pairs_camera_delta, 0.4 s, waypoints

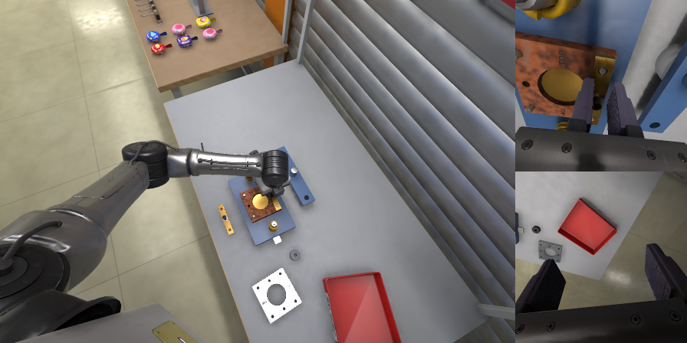R 437 191 323, 0 41 91, 84 50 -22, 94. L 46 60 769, -1 41 91, 91 -37 18, 19. Base. Head 33 66. Camera 799, 0 -41 -91

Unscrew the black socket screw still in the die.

R: position x=+2 y=+0 z=-1 rotation rx=+0.0 ry=+0.1 rz=+0.0 | L: position x=+10 y=+27 z=-13 rotation rx=+0.1 ry=+0.5 rz=-0.2 grip=-1 | head pan=-0.1 tilt=+0.0
